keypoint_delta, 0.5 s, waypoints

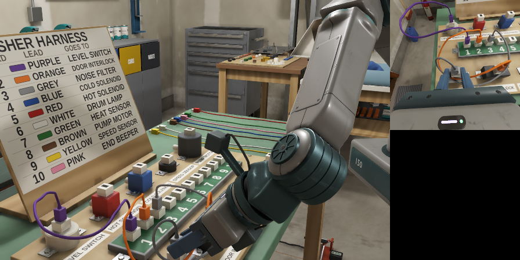R -16 337 524, -65 68 34, 46 -1 89, 27. Base. Camera 417, 0 30 95, 100 0 0

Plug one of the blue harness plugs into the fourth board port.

R508487498502501502498501494 B500500500
